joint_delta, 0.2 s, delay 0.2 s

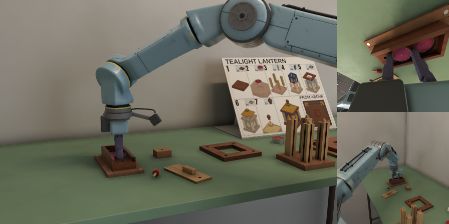R joints -18 67 9 52 -30 73 -51, 700 256 42, -1 -1 -100, 84 -55 0, 37. Torso joints 502. Base. Camera 4 786 304, 69 -70 -18, -71 -70 0

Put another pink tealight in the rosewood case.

R500502501499500499497515 B500500500
